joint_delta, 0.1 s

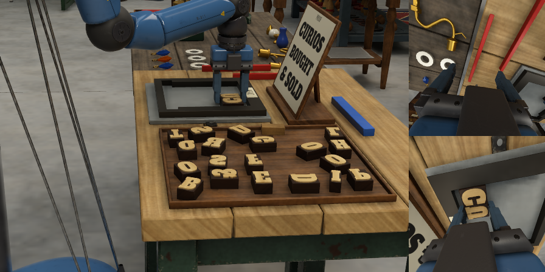R joints -23 12 88 0 -100 120, 479 -50 32, 0 0 -100, -99 12 0, 53. L joints 7 23 81 0 -104 -7, 570 275 82, 0 0 -100, 0 -100 0, 94. Torso joints 740. Base. Camera 38 -1546 536, 23 90 -36, 97 -24 2

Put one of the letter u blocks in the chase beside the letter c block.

R500500500498499500511 B500500500
